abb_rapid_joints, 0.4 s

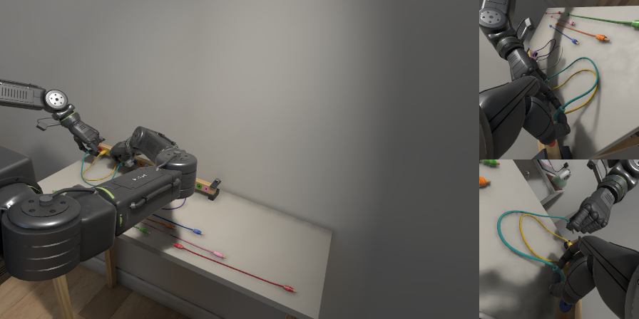R joints 81 11 -96 65 111 -35 -56, 599 97 32, 27 15 -95, -2 99 15, 2, tips 15 27 91, 16 47 92, 6 37 55, -8 35 49, -18 35 44. L joints 93 51 -108 84 126 -47 -76, 573 211 51, 23 1 -97, -3 100 0, 2, tips 15 -28 91, 16 -48 91, 6 -38 55, -8 -35 48, -18 -34 44. Torso joints 639. Base. Camera -144 -527 647, 84 23 -50, 35 -92 16
T_ROB_R: MoveAbsJ [80.9,11.3,-96.0,64.8,110.6,-35.2,-56.1], vmax, fine, tool0;
T_ROB_R: g_MoveTo 1.9;
T_ROB_R: Set_thumb [14.9,27.4,90.8];
T_ROB_R: Set_index [15.8,47.0,91.7];
T_ROB_R: Set_middle [5.6,36.8,55.1];
T_ROB_R: Set_ring [-8.1,35.2,49.1];
T_ROB_R: Set_little [-17.8,34.7,44.0];
T_ROB_L: MoveAbsJ [93.3,51.0,-107.9,84.2,125.8,-47.5,-76.4], vmax, fine, tool0;
T_ROB_L: g_MoveTo 2.4;
T_ROB_L: Set_thumb [14.7,-27.6,90.8];
T_ROB_L: Set_index [16.0,-47.6,90.9];
T_ROB_L: Set_middle [5.6,-37.7,54.7];
T_ROB_L: Set_ring [-8.2,-35.5,48.3];
T_ROB_L: Set_little [-17.8,-34.4,43.8];
Set_torso [638.5];
Set_base [0.0,0.0,0.0];

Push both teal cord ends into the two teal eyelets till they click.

T_ROB_R: MoveAbsJ [79.7,10.2,-93.9,61.3,112.2,-37.1,-60.1], vmax, fine, tool0;
T_ROB_R: g_MoveTo 0.3;
T_ROB_R: Set_thumb [15.7,31.1,89.5];
T_ROB_R: Set_index [16.4,43.0,89.6];
T_ROB_R: Set_middle [5.6,37.3,54.8];
T_ROB_R: Set_ring [-8.2,35.2,49.3];
T_ROB_R: Set_little [-17.6,34.7,44.0];
T_ROB_L: g_MoveTo 0.0;
T_ROB_L: Set_thumb [14.3,-30.5,90.0];
T_ROB_L: Set_index [16.1,-44.0,89.0];
T_ROB_L: Set_middle [5.7,-37.7,54.3];
T_ROB_L: Set_ring [-8.3,-35.5,48.3];
T_ROB_L: Set_little [-17.5,-34.4,43.8];
